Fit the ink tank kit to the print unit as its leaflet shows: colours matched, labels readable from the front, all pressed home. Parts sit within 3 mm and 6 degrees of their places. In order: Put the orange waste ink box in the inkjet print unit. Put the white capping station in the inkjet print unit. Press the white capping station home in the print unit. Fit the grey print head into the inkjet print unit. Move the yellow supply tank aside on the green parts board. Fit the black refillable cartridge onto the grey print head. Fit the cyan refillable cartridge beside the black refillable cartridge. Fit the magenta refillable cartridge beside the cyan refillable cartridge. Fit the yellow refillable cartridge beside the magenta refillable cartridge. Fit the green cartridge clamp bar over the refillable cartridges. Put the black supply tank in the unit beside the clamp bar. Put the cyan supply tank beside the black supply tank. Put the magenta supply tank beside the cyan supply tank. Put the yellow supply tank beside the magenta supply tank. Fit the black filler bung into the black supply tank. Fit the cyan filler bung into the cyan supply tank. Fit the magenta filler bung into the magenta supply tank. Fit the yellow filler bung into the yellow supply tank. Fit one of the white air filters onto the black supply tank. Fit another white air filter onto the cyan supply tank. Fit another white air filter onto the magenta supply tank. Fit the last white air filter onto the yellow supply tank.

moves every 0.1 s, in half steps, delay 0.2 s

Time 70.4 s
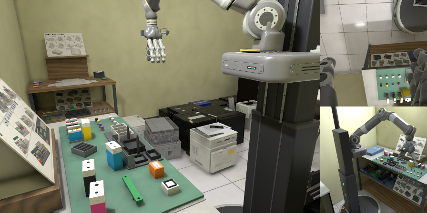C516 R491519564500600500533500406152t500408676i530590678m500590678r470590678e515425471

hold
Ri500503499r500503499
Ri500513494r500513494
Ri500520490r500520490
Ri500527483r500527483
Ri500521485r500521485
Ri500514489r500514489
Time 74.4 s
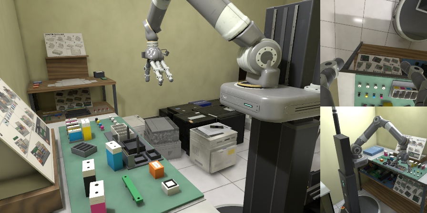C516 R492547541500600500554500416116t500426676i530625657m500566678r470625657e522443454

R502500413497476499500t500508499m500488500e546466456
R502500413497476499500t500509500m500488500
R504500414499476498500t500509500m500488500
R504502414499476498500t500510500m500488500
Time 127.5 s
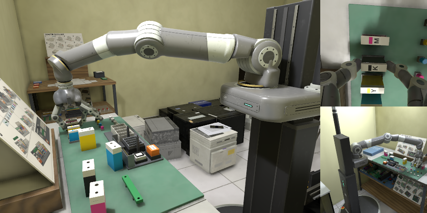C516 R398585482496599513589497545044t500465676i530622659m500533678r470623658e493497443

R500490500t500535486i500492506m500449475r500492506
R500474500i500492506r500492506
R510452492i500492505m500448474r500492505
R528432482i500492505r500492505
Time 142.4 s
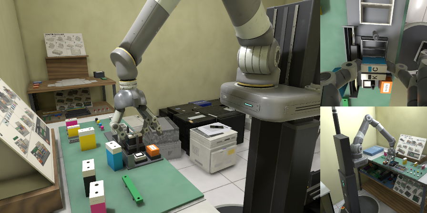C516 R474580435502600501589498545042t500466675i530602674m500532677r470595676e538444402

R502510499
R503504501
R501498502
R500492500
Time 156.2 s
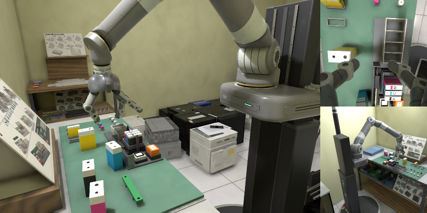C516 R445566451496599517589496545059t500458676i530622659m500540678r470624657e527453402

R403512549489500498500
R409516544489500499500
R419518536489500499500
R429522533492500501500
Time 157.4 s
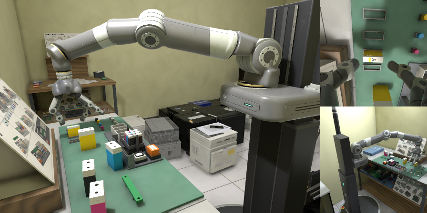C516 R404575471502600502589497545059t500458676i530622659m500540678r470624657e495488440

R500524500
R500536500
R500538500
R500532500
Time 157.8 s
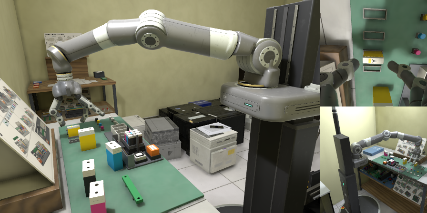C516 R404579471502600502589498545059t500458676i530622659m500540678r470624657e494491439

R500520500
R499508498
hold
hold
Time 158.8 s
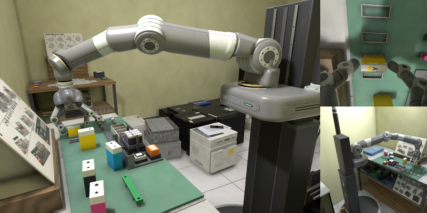C516 R404585470502600502589498545057t500459676i530622659m500539678r470624657e494493439

Rm500495500
Rt500501500m500499500
Rt500512497i500501499m500481494r500498501
Rt500525492i500498502m500462485r500495504
Rt500535486i500494505m500449474r500493506
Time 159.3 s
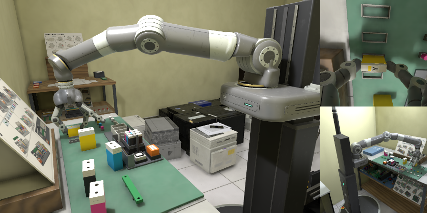C516 R404585470502600502589498545047t500464676i530622660m500534679r470624657e494493439

Ri500492506m500451476r500492506
R500490500t500535486i500492506m500450475r500492506
R500472500t500534487i500493505r500492506
R509446497i500493504r500492505
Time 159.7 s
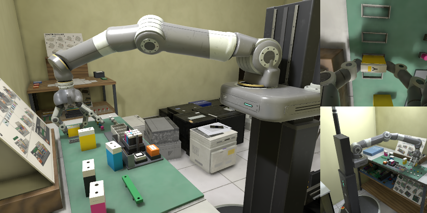C516 R404585470502600502589498545043t500466675i530616665m500532677r470617663e494493439

R526422491499500498500i500494504r500492505
R546412480i500495503r500492505
R568418470i500494503r500492505
R585430464i500497502
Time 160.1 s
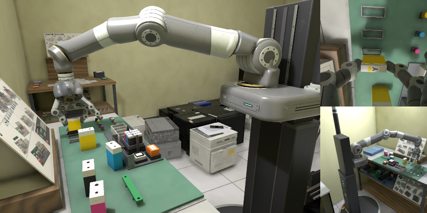C516 R406574470502600501589498545043t500466675i530607671m500532677r470607670e496484437

R598444460i500496502r500497501
R606458457
R613470453501500497500i500498501r500499500
R618482451i500498501r500497501
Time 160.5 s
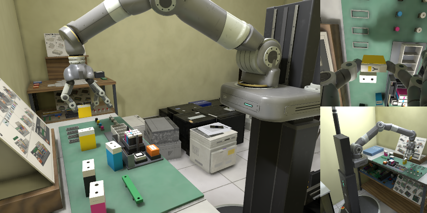C516 R424558462501600501589499545043t500466675i530602673m500532677r470599675e510461424

R620496450r500496502
R616512451
R609530454
R593548462
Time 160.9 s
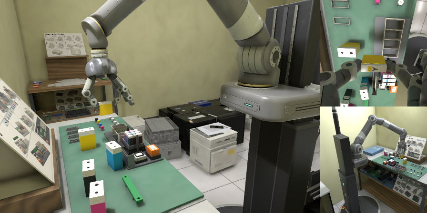C516 R453555450500600501589499545043t500466675i530599675m500532677r470596676e535440412

R560566477
R528570488
R509556497
R504536499
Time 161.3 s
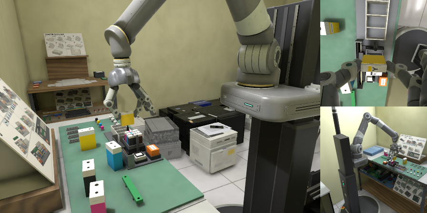C516 R469564443501600501589498545043t500466675i530599675m500532677r470595676e541438409

R503516501
hold
hold
R500506500
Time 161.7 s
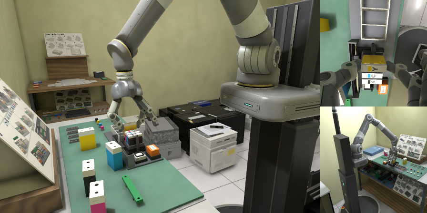C516 R470573443502600501589497545043t500466675i530599675m500532677r470595676e537441407

R497512499
R497510499
R500506500501500502500
R500506500
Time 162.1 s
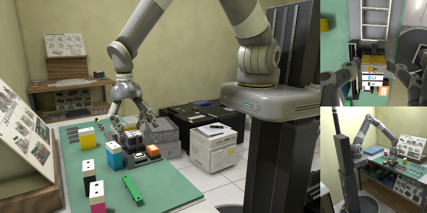C516 R470575443502600502589497545043t500466675i530599675m500532677r470595676e536442407

R500508500
R500508500
R500508500
hold
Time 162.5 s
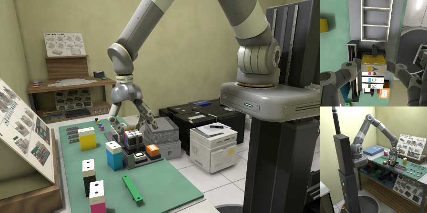C516 R470577443501600502589498545043t500466675i530599675m500532677r470595676e535443407

R500504500
hold
hold
R500508500
R500514500
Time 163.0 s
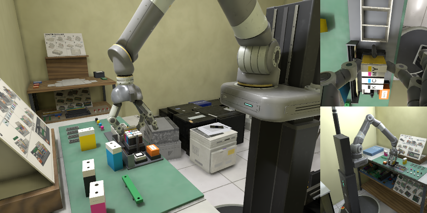C516 R470577443501600502589498545043t500466675i530599675m500532677r470595676e535443407

R500518500
R500516500
R500516500
R500520500
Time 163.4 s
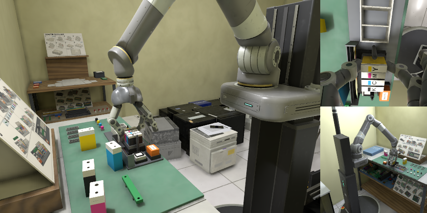C516 R470579443501600502589498545042t500466675i530599675m500532677r470595676e534444407

R500522500
R500518500
R500518500
R500516500
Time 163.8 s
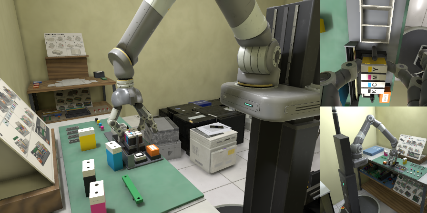C516 R470580443501600502589498545042t500467675i530599675m500532677r470595676e533445406

R500510500
R500504500
R500498500
R500492500
R500492500
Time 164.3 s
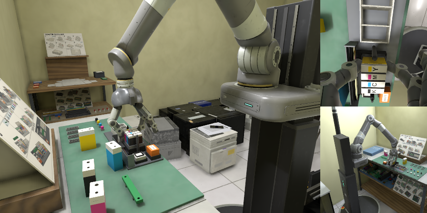C516 R470580443501600502589498545042t500467675i530599675m500532677r470595676e533445406

hold
hold
Rt500518495m500472491
Rt500499500m500499500
Rt500499500m500501500
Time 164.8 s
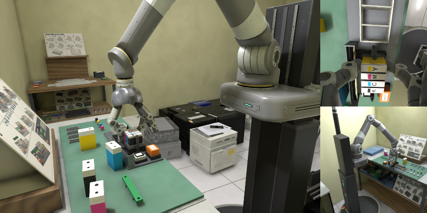C516 R470579443502600502589498545043t500466675i530599675m500532678r470595676e534444406

Rt500498500m500502500
Rt500497500m500502500
Rt500497500
Rm500502499
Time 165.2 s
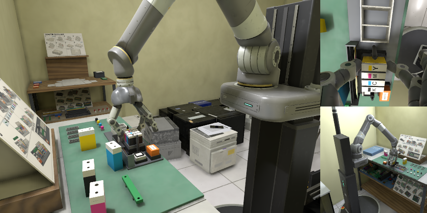C516 R470579443501600502589498545049t500464675i530599675m500536678r470595676e534444406

hold
Rt500499500i500510494m500501500r500511494
Rt500498500i500515491m500501500r500517491
R500494500i500516490r500517490
R501486502i500514490m500501500r500515489
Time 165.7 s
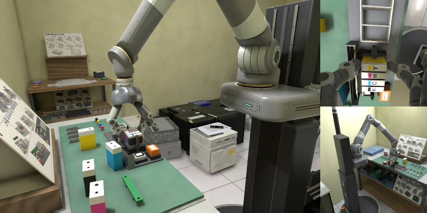C516 R470579443501600502589498545053t500461675i530603672m500538678r470601674e534444406

R500476500t500499501i500511491r500512491
R500468500i500508493r500510492
R500468500r500506495
R500476500
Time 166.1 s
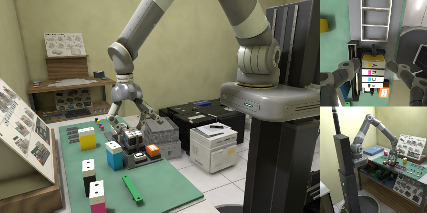C516 R470575443501600502589498545055t500460676i530621660m500538678r470621661e536442407

R500488500i500502499r500504497
hold
Rr500502498
hold
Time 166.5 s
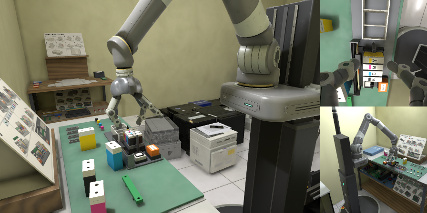C516 R470570443501600502589498545056t500459676i530625657m500538678r470624658e539440407

Ri500501499
R500492494500488500500t500491500m500509501
R502478482500468500500t500483500m500517501
R505472471500444500500t500476500m500524500
R507478459500422500500t500473500m500526500
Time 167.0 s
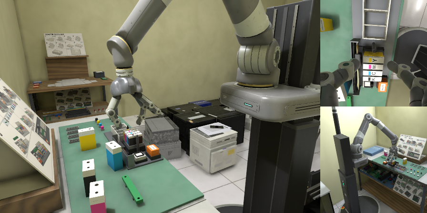C516 R470570442501600502587498549059t500458676i530623658m500540678r470625657e539439408

R508484455500410500500t500476499m500524499
R507488453499408498500t500483499m500515499
R507492453499408498500t500490499
R507494453500408500500
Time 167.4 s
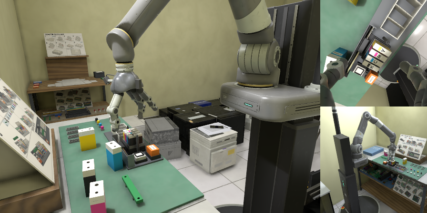C516 R471565434500600502548498588118t500430677i530623658m500571679r470625657e545433413

R507496453498408501500t500498500
R507496453497408499500
R506498456499410498500
R505498454500408500500
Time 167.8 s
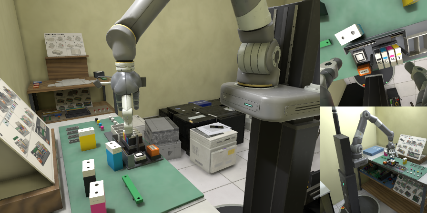C516 R473563423499600502478498597133t500421676i530623658m500577678r470625657e548430418

R507500453500408500500
R508500455499408498500
R507502453499408498500
R507504453499410498500
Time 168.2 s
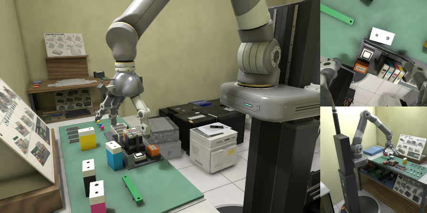C516 R474563413498600501419498559134t500420676i530623658m500577678r470625657e549428421

R507504453499410498500
R507506453500408500500
R506506456500408500500
R508508455499408498500
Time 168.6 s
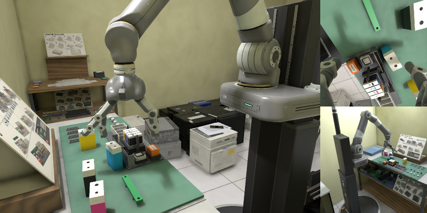C516 R476564403499600500400499491134t500420676i530623658m500577678r470625657e547429423

R507508453499408498500
R505510452500408500500
R507512453500408500500
R507516453500410500500
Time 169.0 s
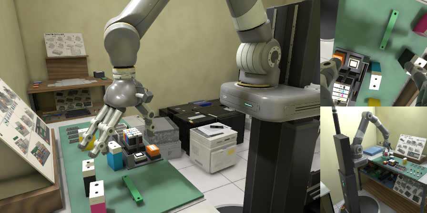C516 R477565392500600500432500427134t500420676i530623658m500577678r470625657e544430423

R507520453498408501500
R508524455500408500500
R505534460500420500500
R504554469500440500500
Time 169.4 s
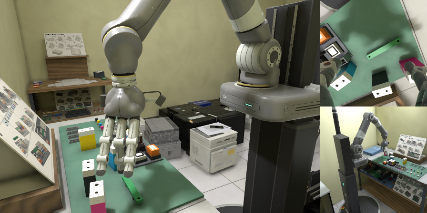C516 R479570380500600500507500400134t500420676i530623658m500577678r470625657e537434422

R504558480500462500500
R501546491
R500526500498498501500
R501510502
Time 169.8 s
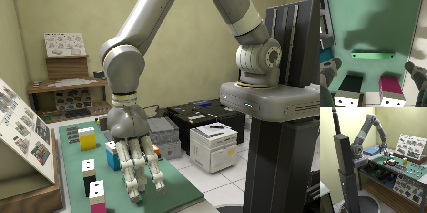C516 R480579375500600501545501411134t500420676i530623658m500577678r470625657e531440420

hold
hold
hold
R499512503
